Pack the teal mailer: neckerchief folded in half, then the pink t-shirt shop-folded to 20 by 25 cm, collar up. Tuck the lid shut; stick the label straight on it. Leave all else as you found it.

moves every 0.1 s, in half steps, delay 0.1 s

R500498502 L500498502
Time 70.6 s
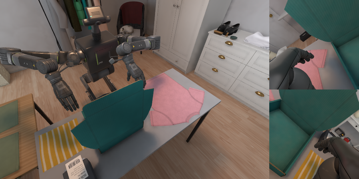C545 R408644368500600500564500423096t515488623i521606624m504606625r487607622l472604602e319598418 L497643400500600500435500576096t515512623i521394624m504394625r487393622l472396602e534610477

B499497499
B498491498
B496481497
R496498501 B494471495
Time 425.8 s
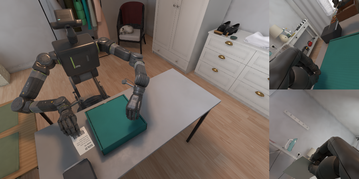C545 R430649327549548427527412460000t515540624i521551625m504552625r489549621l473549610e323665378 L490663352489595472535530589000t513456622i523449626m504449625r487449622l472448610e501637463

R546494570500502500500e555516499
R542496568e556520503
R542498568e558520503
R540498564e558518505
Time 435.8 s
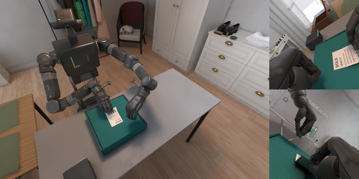C545 R459671371539570440540429442000t515540624i521552626m504552626r488550621l473549610e359681390 L490664355483597481564526572000t513457622i522449626m504449625r487449622l472448610e492633452

Rt500498500i500502500m500502500r500502500l500502500
Rt500498500i500505501m500503500r500503500l500503500
Rt500498500i500505500m500504500r500504500l500504500
Rt500492500i500513500m500509500r500510500l499512500
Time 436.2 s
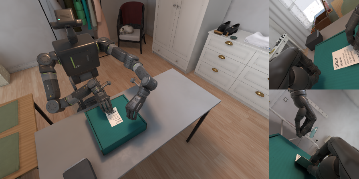C545 R459671371539570440540429442001t515537624i521552626m504554625r488553621l473552610e359681390 L490664355483597481564526572000t513457622i522449626m504449625r487449622l472448610e492633452

Rt500490500i500514501l500510500
Rt500491499r500507501
Rt500494499i500502499l500504500
hold
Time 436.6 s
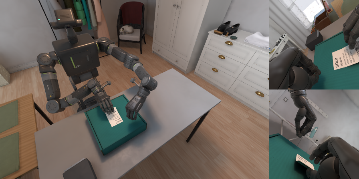C545 R459671371539570440540429442021t515527624i521565627m504562625r488562622l473563610e359681390 L490664355483597481564526572000t513457622i522449626m504449625r487449622l472448610e492633452

hold
Rt499500501
hold
Rt499501501
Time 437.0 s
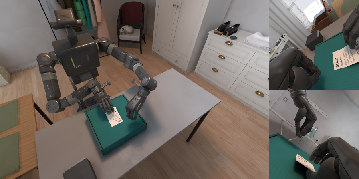C545 R459671371539570440540429442021t515526624i521562626m504562625r488562622l473564610e359681390 L490664355483597481564526572000t513457622i522449626m504449625r487449622l472448610e492633452

Rt499502500
Rt499502500
Rt499502500 L498498502
Rt499502500
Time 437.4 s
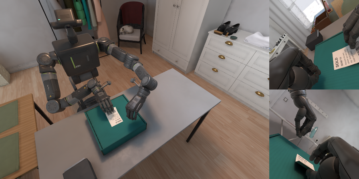C545 R459671371539570440540429442019t515528624i521562626m504562625r488562622l473564610e359681390 L490664355483597481564526572000t513457622i522449626m504449625r487449622l472448610e492633452

Rt499502500
hold
hold
R496494503
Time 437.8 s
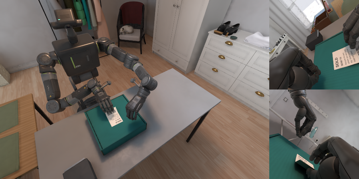C545 R459671371539570440540429442017t515530624i521562626m504562625r488562622l473564610e359681390 L490664355483597481564526572000t513457622i522449626m504449625r487449622l472448610e492633452

R493488507
R491482511
R488478517
R485476520e503494494
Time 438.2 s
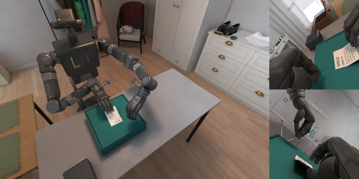C545 R458669372539570440540429442017t514530624i521562626m504562625r488562622l473564610e359681390 L490664355483597481564526572000t513457622i522449626m504449625r487449622l472448610e492633452

R485476524e503494494
R485476522t501500500
R485480522
R488484517t501499500
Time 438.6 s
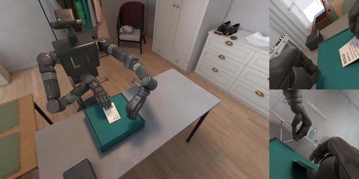C545 R455664377539570440540429442017t515530624i521562626m504562625r488562622l473564610e360680389 L490664355483597481564526572000t513457622i522449626m504449625r487449622l472448610e492633452

R490490513
hold
R498496504
hold
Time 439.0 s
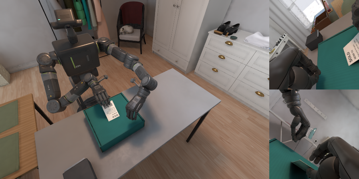C545 R454663378539570440540429442018t515529624i521562626m504562625r488562622l473564610e361680390 L490664355483597481564526572000t513457622i522449626m504449625r487449622l472448610e492633452

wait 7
R496498499
Rt500501499
R494500499
hold
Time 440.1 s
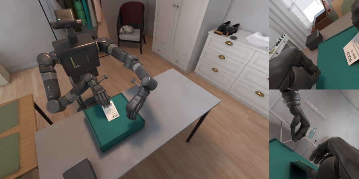C545 R454663378539570440540429442017t515530624i521562626m504562625r488562622l473564610e360680389 L490664355483597481564526572000t513457622i522449626m504449625r487449622l472448610e492633452

hold
R498498500
Rt500499501
hold
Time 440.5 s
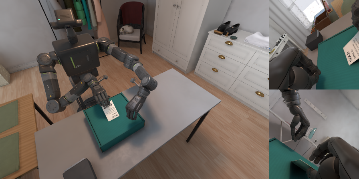C545 R453664378539570440540429442017t515530624i521562626m504562625r488562622l473564610e360681389 L490664355483597481564526572000t513457622i522449626m504449625r487449622l472448610e492633452

hold
hold
hold
R498498502 L491498505
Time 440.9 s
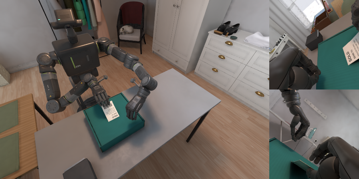C545 R453664378539570440540429442018t515529625i521562626m504562625r488562622l473564610e360681389 L490664355483597481564526572000t513457622i522449626m504449625r487449622l472448610e492633452

R496500501 L485498506
R496502503t500501500 L479498507
R496504503 L475500509
R496504503 L470502510e514506516
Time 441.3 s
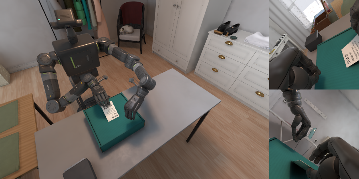C545 R453664378539570440540429442017t515530625i521562626m504562625r488562622l473564610e359681390 L487664356483597481564526572000t513457622i522449626m504449625r487449622l472448610e494635454

R496504503 L466502512
R496504503t499500500 L464500514
R496508503 L460504515
R498508504t499499500 L462506513
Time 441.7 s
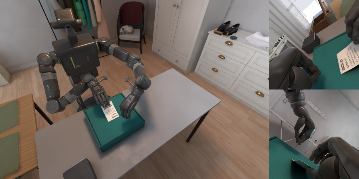C545 R452666378539570440540429442017t515530624i521562626m504562625r488562622l473564610e358682390 L480665358483597481564526572000t513457622i522449626m504449625r487449622l472448610e497637458

R498508504t500499500 L460508513
R498508504 L460508513
R496508503 L460510515
R496508503 L462516513
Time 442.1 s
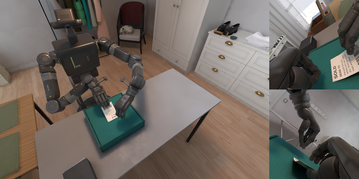C545 R452668379539570440540429442018t514529624i521562626m504562625r488562622l473564610e357683391 L472667361483597481564526572000t513457622i522449626m504449625r487449622l472448610e499640461

R496508501 L466516512
R498508502 L466518512
R498506502 L470518510
R498504504t501500500 L474518511
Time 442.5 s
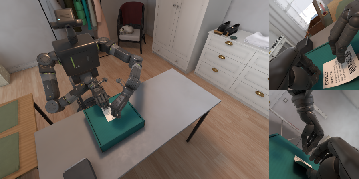C545 R452670379539570440540429442018t514529624i521562626m504562625r488562622l473564610e356684391 L466671363483597481564526572000t513457622i522449626m504449625r487449622l472448610e500643463

R498504502 L479516509
R498504502e497498496 L483512508
L487510504e502500500
R498500502 L492504503
